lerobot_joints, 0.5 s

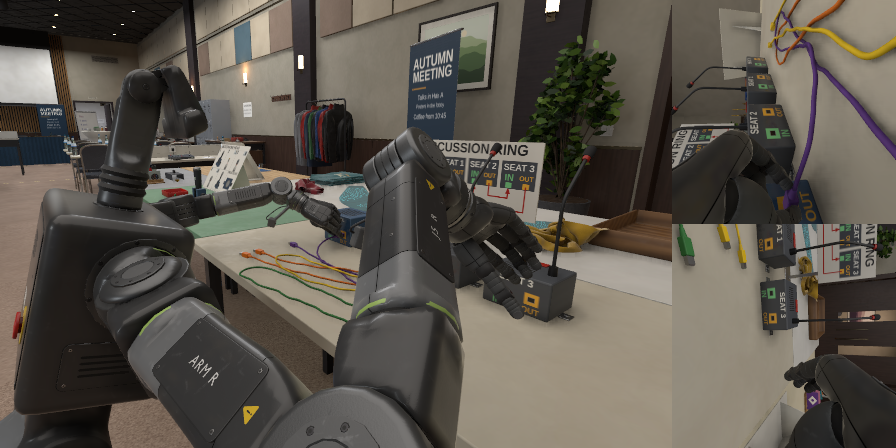R joints 123 89 -72 127 69 -83 -6, 469 -437 166, 31 -60 -74, 89 46 0, 96, tips 15 -12 123, 21 106 124, 4 106 125, -13 107 122, -28 104 102. L joints 95 53 -69 75 116 -48 -97, 717 262 42, 72 -10 -69, 3 99 -11, 7, tips 14 -29 124, 17 -59 126, 7 -45 63, -10 -43 56, -22 -42 51. Torso joints 110. Base. Camera 15 -660 365, 58 77 -24, 80 -60 0
{"right_j1.pos": 123.3, "right_j2.pos": 89.0, "right_j3.pos": -72.3, "right_j4.pos": 127.5, "right_j5.pos": 68.9, "right_j6.pos": -83.3, "right_j7.pos": -6.1, "right_grip.pos": 100, "right_thumb_x.pos": 15.0, "right_thumb_y.pos": -12.0, "right_thumb_z.pos": 123.1, "right_index_x.pos": 21.1, "right_index_y.pos": 105.6, "right_index_z.pos": 124.2, "right_middle_x.pos": 4.0, "right_middle_y.pos": 106.2, "right_middle_z.pos": 125.3, "right_ring_x.pos": -12.5, "right_ring_y.pos": 106.7, "right_ring_z.pos": 121.6, "right_little_x.pos": -28.2, "right_little_y.pos": 104.4, "right_little_z.pos": 102.2, "left_j1.pos": 95.1, "left_j2.pos": 52.6, "left_j3.pos": -69.2, "left_j4.pos": 75.2, "left_j5.pos": 116.2, "left_j6.pos": -48.0, "left_j7.pos": -96.7, "left_grip.pos": 8, "left_thumb_x.pos": 13.6, "left_thumb_y.pos": -29.3, "left_thumb_z.pos": 124.3, "left_index_x.pos": 16.5, "left_index_y.pos": -59.0, "left_index_z.pos": 125.6, "left_middle_x.pos": 6.8, "left_middle_y.pos": -44.6, "left_middle_z.pos": 62.8, "left_ring_x.pos": -10.1, "left_ring_y.pos": -43.4, "left_ring_z.pos": 55.7, "left_little_x.pos": -21.9, "left_little_y.pos": -41.6, "left_little_z.pos": 50.9, "t1.pos": 109.9, "forward.pos": 0.0, "left.pos": 0.0, "turn_left.pos": 0.0}

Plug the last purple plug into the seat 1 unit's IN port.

{"right_j1.pos": 123.2, "right_j2.pos": 89.0, "right_j3.pos": -72.3, "right_j4.pos": 127.5, "right_j5.pos": 68.9, "right_j6.pos": -83.3, "right_j7.pos": -6.1, "right_grip.pos": 100, "right_thumb_x.pos": 14.9, "right_thumb_y.pos": -11.9, "right_thumb_z.pos": 123.1, "right_index_x.pos": 21.1, "right_index_y.pos": 105.6, "right_index_z.pos": 124.2, "right_middle_x.pos": 3.9, "right_middle_y.pos": 106.2, "right_middle_z.pos": 125.3, "right_ring_x.pos": -12.6, "right_ring_y.pos": 106.7, "right_ring_z.pos": 121.6, "right_little_x.pos": -28.2, "right_little_y.pos": 104.3, "right_little_z.pos": 102.2, "left_j1.pos": 95.0, "left_j2.pos": 52.6, "left_j3.pos": -69.2, "left_j4.pos": 75.2, "left_j5.pos": 116.2, "left_j6.pos": -48.0, "left_j7.pos": -96.8, "left_grip.pos": 20, "left_thumb_x.pos": 14.6, "left_thumb_y.pos": -23.2, "left_thumb_z.pos": 124.4, "left_index_x.pos": 15.7, "left_index_y.pos": -70.5, "left_index_z.pos": 125.6, "left_middle_x.pos": 5.8, "left_middle_y.pos": -43.3, "left_middle_z.pos": 73.2, "left_ring_x.pos": -10.0, "left_ring_y.pos": -40.0, "left_ring_z.pos": 65.1, "left_little_x.pos": -21.1, "left_little_y.pos": -39.6, "left_little_z.pos": 55.8, "t1.pos": 109.9, "forward.pos": 0.0, "left.pos": 0.0, "turn_left.pos": 0.0}
